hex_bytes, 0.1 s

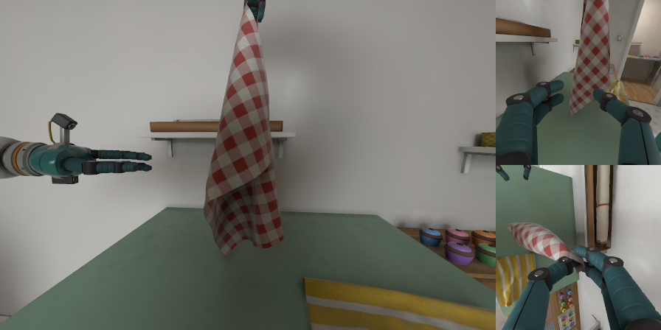R 11 -234 339, -8 81 58, 9 -57 81, 0, tips 0 -5 145, 12 2 148, -12 1 146. L -219 48 322, 97 9 21, 21 0 -98, 43, tips 0 31 145, 12 -30 146, -12 -30 147. Base. Head 6 9. Camera 1104, 0 15 99, 100 0 0

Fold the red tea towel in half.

7D88077F98007C37C3FFF80080080080080080080080080080281381D80E8007FFA7C800800800800800800800800800800800800800800
